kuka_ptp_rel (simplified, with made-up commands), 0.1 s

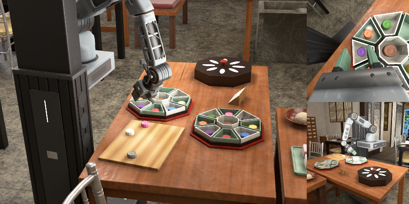R joints 104 53 111 16 61 7, 36 -280 85, 40 58 -71, 82 -57 0, 45. Torso joints 545. Base. Camera -1519 -919 834, 85 32 -42, 34 -94 -2

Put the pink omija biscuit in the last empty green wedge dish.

PTP_REL {A1 0.19, A2 1.62, A3 -4.37, A4 -6.45, A5 3.23, A6 -2.70}
GRIP(47.1)
